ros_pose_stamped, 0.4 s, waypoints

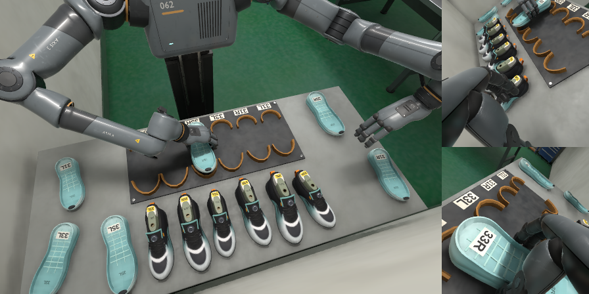R 328 -55 65, -4 0 -100, 1 100 0, 60, tips 16 5 124, 27 81 124, 6 82 124, -16 88 121. L 530 456 234, 0 14 -99, -8 99 14, 83, tips 17 3 123, 28 -97 125, 6 -96 124, -17 -97 121. Base. Camera 755 -109 796, -47 15 -87, 29 96 1
right_pose: {position: {x: 0.3283, y: -0.0554, z: 0.0654}, orientation: {x: -0.005, y: -1.000, z: -0.001, w: 0.021}}
right_gripper: {position: 0.0597}
right_thumb: {thumb_x: 0.0163, thumb_y: 0.0051, thumb_z: 0.1240}
right_index: {index_x: 0.0267, index_y: 0.0810, index_z: 0.1244}
right_middle: {middle_x: 0.0056, middle_y: 0.0816, middle_z: 0.1240}
right_ring: {ring_x: -0.0162, ring_y: 0.0876, ring_z: 0.1210}
left_pose: {position: {x: 0.5296, y: 0.4559, z: 0.2342}, orientation: {x: -0.039, y: 0.997, z: 0.070, w: 0.001}}
left_gripper: {position: 0.0827}
left_thumb: {thumb_x: 0.0172, thumb_y: 0.0026, thumb_z: 0.1232}
left_index: {index_x: 0.0281, index_y: -0.0966, index_z: 0.1248}
left_middle: {middle_x: 0.0056, middle_y: -0.0965, middle_z: 0.1245}
left_ring: {ring_x: -0.0171, ring_y: -0.0969, ring_z: 0.1210}
base: {forward: 0.0000, left: 0.0000, turn_left: 0.000}

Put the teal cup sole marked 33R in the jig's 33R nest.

right_pose: {position: {x: 0.3283, y: -0.0554, z: 0.0634}, orientation: {x: -0.004, y: -1.000, z: -0.006, w: 0.018}}
right_gripper: {position: 0.0456}
right_thumb: {thumb_x: 0.0202, thumb_y: 0.0470, thumb_z: 0.1160}
right_index: {index_x: 0.0248, index_y: 0.0567, index_z: 0.1189}
right_middle: {middle_x: 0.0056, middle_y: 0.0706, middle_z: 0.1214}
right_ring: {ring_x: -0.0163, ring_y: 0.0819, ring_z: 0.1209}
left_pose: {position: {x: 0.5297, y: 0.4549, z: 0.2342}, orientation: {x: -0.039, y: 0.997, z: 0.070, w: 0.002}}
left_gripper: {position: 0.0834}
left_thumb: {thumb_x: 0.0170, thumb_y: 0.0026, thumb_z: 0.1231}
left_index: {index_x: 0.0282, index_y: -0.0967, index_z: 0.1248}
left_middle: {middle_x: 0.0056, middle_y: -0.0963, middle_z: 0.1245}
left_ring: {ring_x: -0.0173, ring_y: -0.0967, ring_z: 0.1210}
